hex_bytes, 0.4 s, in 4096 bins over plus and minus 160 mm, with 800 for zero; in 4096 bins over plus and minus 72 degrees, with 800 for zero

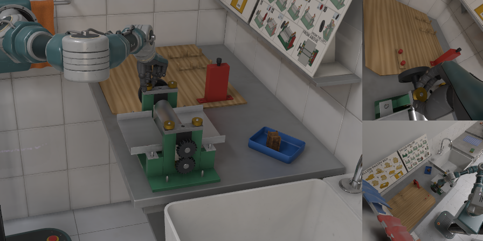R -64 712 1403, -1 100 1, 37 0 93, 20, tips 15 28 124, 23 63 125, 6 63 125, -11 42 56, -22 42 51. Base. Camera 1739, 3 51 86, 100 -6 0

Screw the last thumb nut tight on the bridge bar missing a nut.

7F88067FD800801BCFF0B800800800800800800800800800800800800800800800800800800
